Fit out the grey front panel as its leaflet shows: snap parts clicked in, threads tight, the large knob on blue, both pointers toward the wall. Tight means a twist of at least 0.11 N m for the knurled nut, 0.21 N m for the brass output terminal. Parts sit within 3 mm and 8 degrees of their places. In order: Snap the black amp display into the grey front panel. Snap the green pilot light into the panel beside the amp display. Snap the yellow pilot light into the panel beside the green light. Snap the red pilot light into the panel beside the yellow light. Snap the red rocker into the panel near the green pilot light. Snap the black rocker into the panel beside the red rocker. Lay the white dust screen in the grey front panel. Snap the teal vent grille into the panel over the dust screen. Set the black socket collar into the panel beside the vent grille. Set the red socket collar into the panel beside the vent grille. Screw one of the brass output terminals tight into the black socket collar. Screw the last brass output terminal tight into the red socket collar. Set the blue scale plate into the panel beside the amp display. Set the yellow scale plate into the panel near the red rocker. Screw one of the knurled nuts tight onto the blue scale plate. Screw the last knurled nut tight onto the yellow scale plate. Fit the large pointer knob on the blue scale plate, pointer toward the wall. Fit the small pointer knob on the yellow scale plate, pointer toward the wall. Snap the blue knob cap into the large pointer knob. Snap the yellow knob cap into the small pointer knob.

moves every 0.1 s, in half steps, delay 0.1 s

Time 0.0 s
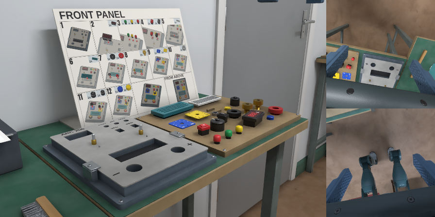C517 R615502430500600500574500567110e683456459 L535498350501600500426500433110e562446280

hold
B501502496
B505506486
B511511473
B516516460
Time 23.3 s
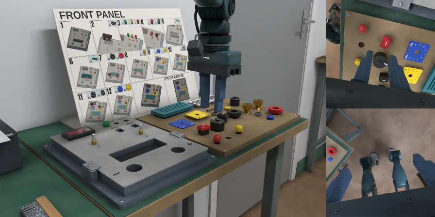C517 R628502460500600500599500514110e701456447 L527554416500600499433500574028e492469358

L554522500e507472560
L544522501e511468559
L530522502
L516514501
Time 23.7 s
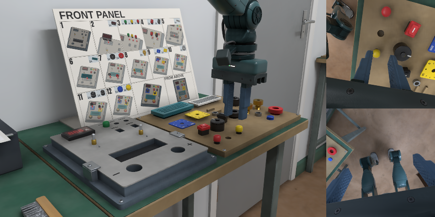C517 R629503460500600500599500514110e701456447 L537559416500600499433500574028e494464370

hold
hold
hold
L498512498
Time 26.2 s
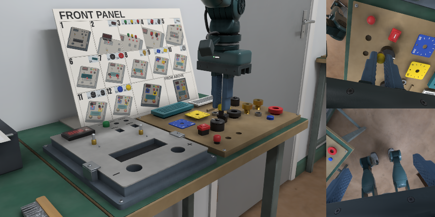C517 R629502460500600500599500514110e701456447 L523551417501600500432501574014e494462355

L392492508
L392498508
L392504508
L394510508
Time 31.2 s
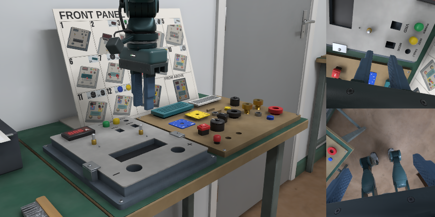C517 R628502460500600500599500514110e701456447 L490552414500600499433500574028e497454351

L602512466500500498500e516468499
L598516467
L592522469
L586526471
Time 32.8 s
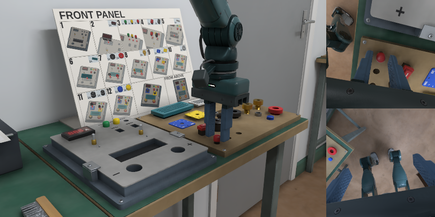C517 R628502460500600500599500514110e701456447 L524565402501600500433501574028e495458356

hold
L500500500500500500472
hold
hold
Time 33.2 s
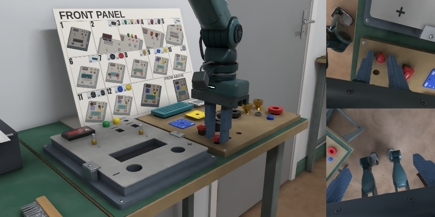C517 R628502460500600500599500514110e701456447 L524565402501600500433501574017e495458356

hold
hold
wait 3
L496478502
L488458505
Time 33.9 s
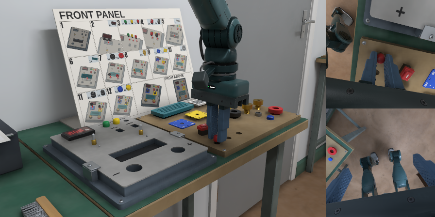C517 R628502460500600500599500514110e701456447 L524565402501600499433501574014e496456355

L465452517500502500500
L440456529500504500500
L421468536500506500500
L413480541500508500500
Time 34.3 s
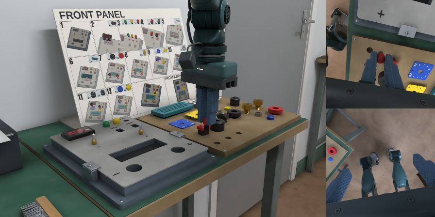C517 R628502460500600500599500514110e701456447 L514555407500600500434501575014e499450353

L409490543500508500500
L409496543500506502500
L407500543500506502500
L409506543500508502500e479556516
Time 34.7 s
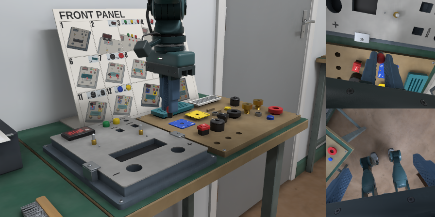C517 R628502460500600500599500514110e701456447 L494553416501600499438501579014e495459354

L419510540500506502500
L430512535500506502500
L444514528
L457518519
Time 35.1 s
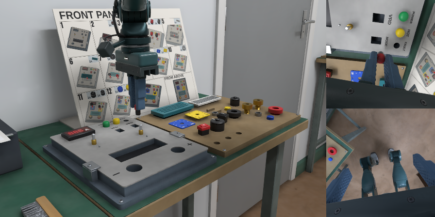C517 R628502460500600500599500514110e701456447 L477555425501600499442501582014e491474357

L475514510500502502500
L492506507
hold
hold
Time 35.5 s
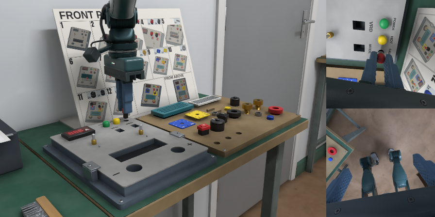C517 R628502460500600500599500514110e701456447 L473557427500600499443501582014e491475360

L500500500
L500506500
L500510500
L500514500
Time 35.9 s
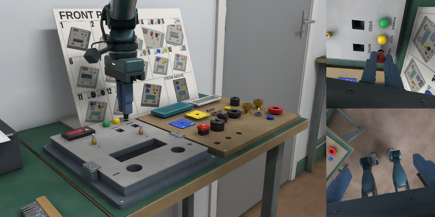C517 R628502460500600500599500514110e701456447 L473559427500600499443501582014e491475360

L500518498
L500512500
hold
L500500500
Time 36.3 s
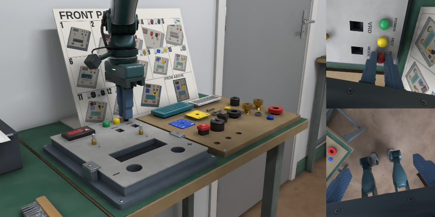C517 R628502460500600500599500514110e701456447 L473561426500600499443501582014e491474361

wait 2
L500506500
L500512500
L500514500
L500514500
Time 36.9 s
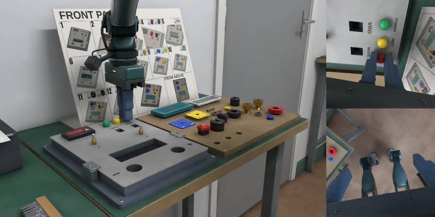C517 R628502460500600500599500514110e701456447 L472562426500600499443501582014e491474362

L500520500
L500524500
L500524500
L500522500
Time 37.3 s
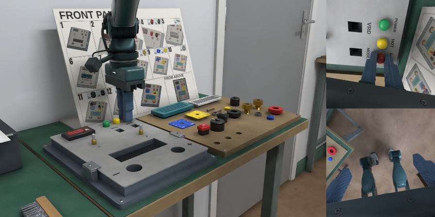C517 R629502460500600500599500514110e701456447 L472563426499600499443501582014e491474364

L500514498
L500504498
L500498500
L500494500
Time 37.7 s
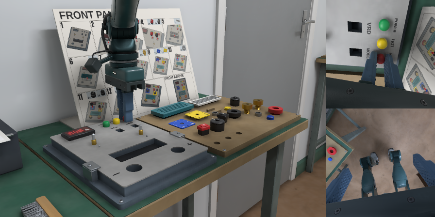C517 R628503460500600500599500514110e701456447 L472563426500600499443501582014e491474362

L500492500
hold
hold
L500492500500500500510
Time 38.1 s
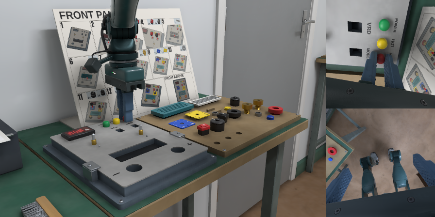C517 R628502461501600500599499514110e701456446 L472563426500600499443501582014e491475362

hold
hold
hold
hold
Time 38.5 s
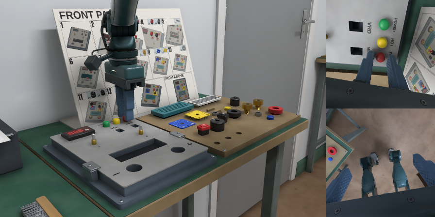C517 R628502460500600500599500514110e701456447 L472562426500600499443501582024e491474362

hold
L504478498500500500506
L510458495
L526460494e500506472
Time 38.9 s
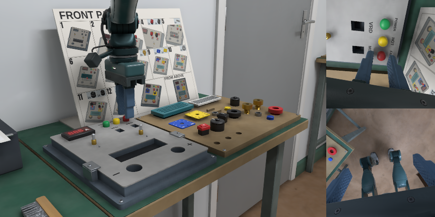C517 R628502460500600500599500514110e701456447 L473557426500600499443500582030e491476358

L539476491e504474480
L545480487e507456487
L553482484500502500500e509456485
L575490480e511454487
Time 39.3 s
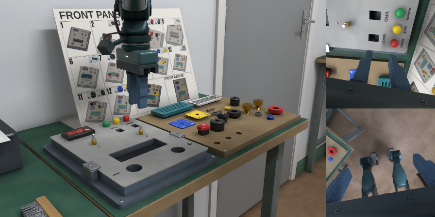C517 R628503460500600500599500514110e701456447 L484552424500600500444500583030e492469355

L594500475500502498500e512454493
L600508472500504498500e510464497
L598514474
L593520477500502498500
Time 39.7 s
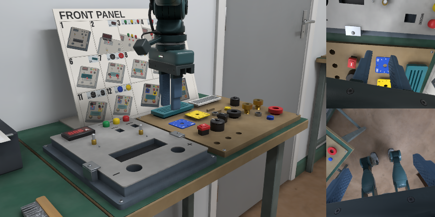C517 R628502460500600500599500514110e701456447 L505554418500600500445500584030e494461353

L581522480498502500500
L557524488500502500500
L534522493500502498500
hold
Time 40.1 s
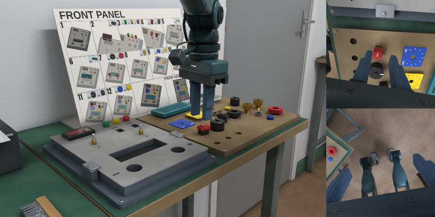C517 R628502460500600500599500514110e701456447 L518558415500600500447500585030e493465355

hold
hold
L500500500
L500504500
L500514498
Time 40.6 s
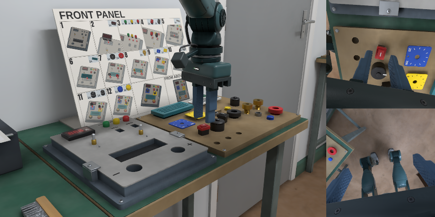C517 R628502460500600500599500514110e701456447 L518559415501600499447501585030e493466355

L500520498
L500520500500502500500
L500516502
L500510500
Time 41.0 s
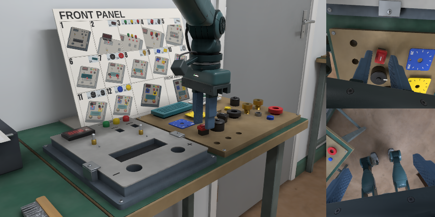C517 R628502460500600500599500514110e701456447 L518563415501600499448501585030e492470355

L500504500
L500502500
hold
hold
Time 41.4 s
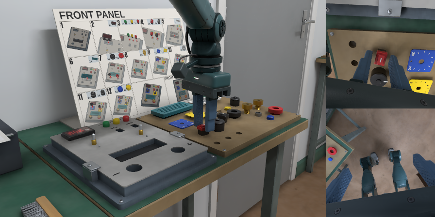C517 R628502460500600500599500514110e701456447 L518564415500600499448501585030e492471355

L500500500500500500470
hold
hold
hold
hold
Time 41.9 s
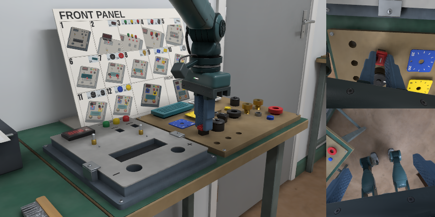C517 R628502460500600500599500514110e701456447 L518564415500600499448501585017e492471355

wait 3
L494486498500492500500
L486474499500484500500
L478472500500476500500
L472478498500470500500
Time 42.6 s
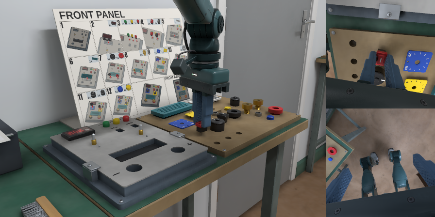C517 R628502460500600500599500514110e701456447 L516560415500600499441501580017e493464355

L466484497500466500500
L466488497500464500500
L468490496500464500500
L468492496500464500500
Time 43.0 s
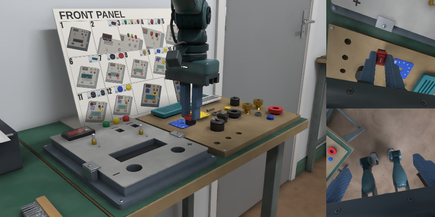C517 R628502460500600500599500514110e701456447 L509557414500600499422501562017e495459353

L466492497500464500500
L466494497500464500500
L466494497500464502500e506486500
L468496496500466502500e506486502
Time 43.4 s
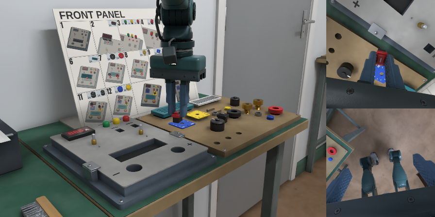C517 R628502460500600500599500514110e701456447 L501555413501600500408501538017e496456352

L468496496500466500500
L466496497500464500500
L466496499500464500500
L468498498500464500500
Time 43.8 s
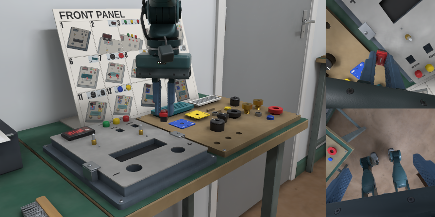C517 R628502460500600500599500514110e701456447 L494554413500600500401500512017e497455352

L468500496500464500500
L468500496500464500500
L466500497500466500500
L466500497500466500500
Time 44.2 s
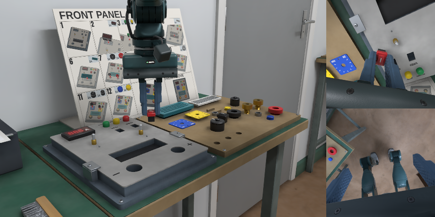C517 R628502460500600500599500514110e701456447 L487554412500600500401500484017e497455352

L468502496500464500500
L468502496500464500500
L466504499500464500500e499502508
L466506499500464500500
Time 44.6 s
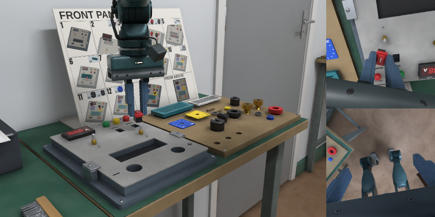C517 R628502460500600500599500514110e701456447 L479555411501600499409500458017e496456353

L468506498500466502500
L472508498500470500500
L478510498500478500500
L486512497500484500500
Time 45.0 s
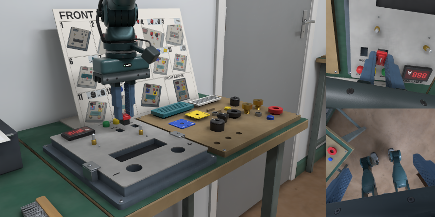C517 R628502460500600500599500514110e701456447 L473556411501600499422500437017e495459354

L492508499
L498504500
hold
hold
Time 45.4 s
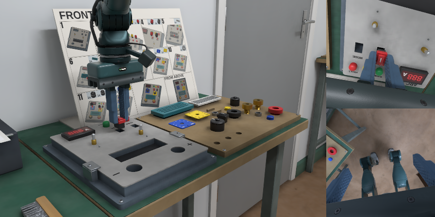C517 R628502460500600500599500514110e701456447 L471558411501600499426500433017e495460354

L500504500
L500510500
L498516502
L500518502
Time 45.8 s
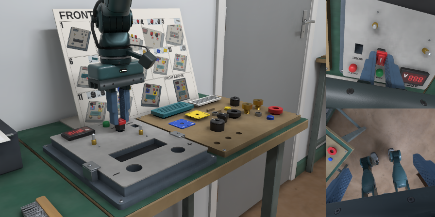C517 R628502460500600500599500514110e701456447 L471559411500600499426500433017e494461354

L500512500
hold
hold
hold
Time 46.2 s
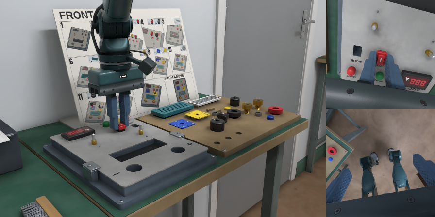C517 R628502460500600500599500514110e701456447 L471561411501600499426500433017e494462354

L500504500
L500510500
L500514500
L500516500
L500520500
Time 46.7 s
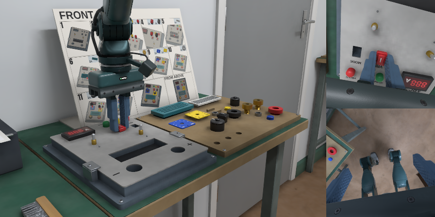C517 R629502460500600500599500514110e701456447 L471563411500600499425500433017e494464354

L500526500
hold
hold
L500516498
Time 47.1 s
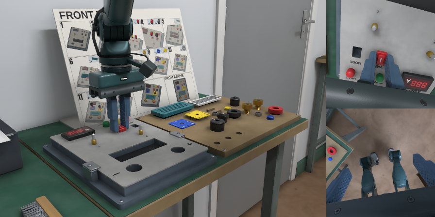C517 R629502460500600500599500514110e701456447 L471563411500600499426499433017e493465354

L500508498
L500500500
L500496500
L500494500
